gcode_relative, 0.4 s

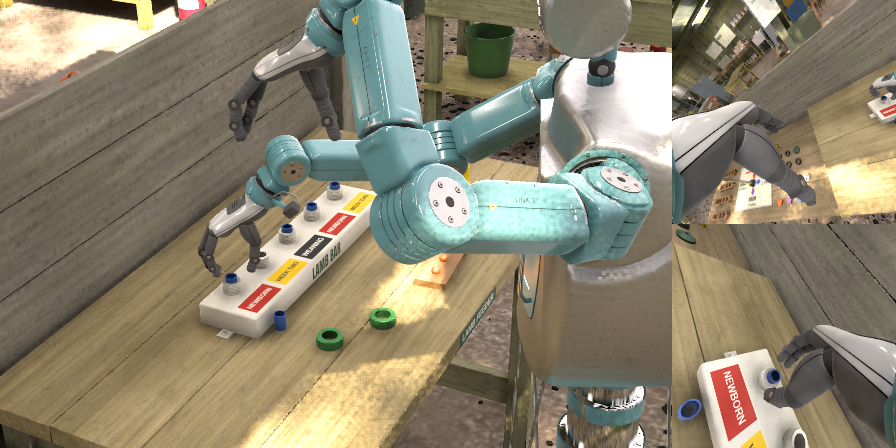R 651 -107 96, 0 0 -100, 97 26 0, 45, tips 15 17 124, 23 77 125, 7 77 125. L 458 251 530, 0 0 -100, -100 0 0, 96, tips 15 12 123, 21 -106 124, 4 -106 125. Base. Camera 180 1476 1087, 15 -86 -48, -99 -16 -2

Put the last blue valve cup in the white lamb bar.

T1 G91 G1 X-22.5 Y10.7 Z2.5 A-0.1 B-0.2 C16.1 S44.6
